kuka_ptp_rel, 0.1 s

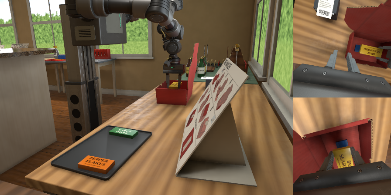R joints 87 1 -114 89 -66 -2 89, 479 -28 887, 0 0 -100, -100 3 0, 51. L joints 105 26 -118 135 -70 -24 15, 448 199 1009, 34 -1 -94, -2 -100 0, 30. Torso joints 816. Base. Camera 686 -1198 1146, -29 92 -26, 96 29 -3

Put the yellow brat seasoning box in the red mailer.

R: PTP_REL {A1 -1.65, A2 -0.37, A3 -0.78, A4 -1.95, A5 0.99, A6 -0.71, A7 -1.37}
R: GRIP(39.8)
L: PTP_REL {A1 -0.03, A2 0.03, A3 0.01, A4 -0.08, A5 0.03, A6 0.02, A7 -0.10}
